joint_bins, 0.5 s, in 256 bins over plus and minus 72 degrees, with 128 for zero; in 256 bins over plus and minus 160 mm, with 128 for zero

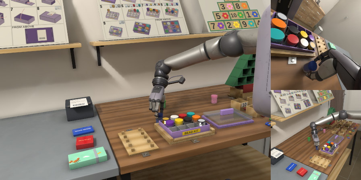R joints 87 18 66 47 -37 -76 -104, 544 -44 41, 0 0 -100, -50 87 0, 24, tips 13 14 105, 12 65 105, 5 37 62, -8 34 56. Torso joints 765. Base. Camera -98 452 367, 83 -50 -26, -53 -84 -7

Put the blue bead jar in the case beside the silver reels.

128 128 128 128 128 128 128 2 128 133 128 128 123 128 128 128 128 128 128 128 128 128 128 128
